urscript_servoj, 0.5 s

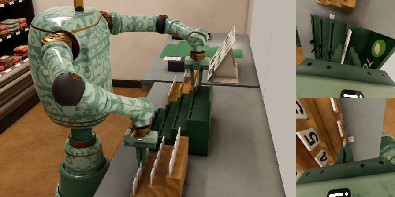R joints 88 64 -117 117 -130 74 -52, 359 -311 67, 0 0 -100, -100 0 0, 4. L joints 88 36 -89 89 -128 106 -70, 508 189 195, 0 0 -100, 100 0 0, 24. Torso joints 416. Base. Camera 610 -1361 778, -19 90 -39, 98 20 -1
servoj([1.5321, 1.1172, -2.0465, 2.0435, -2.2628, 1.2853, -0.9059]) # right
rq_move(246) # right
servoj([1.5383, 0.6253, -1.5612, 1.5531, -2.2368, 1.8466, -1.2280]) # left
rq_move(200) # left
set_torso([0.416])
set_base([0.000, 0.000, 0.0000])

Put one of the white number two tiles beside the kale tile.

servoj([1.6842, 1.1446, -1.9903, 2.1419, -2.1960, 1.4765, -0.9689]) # right
rq_move(255) # right
servoj([1.6216, 0.7018, -1.5663, 1.5946, -2.1999, 1.9091, -1.2956]) # left
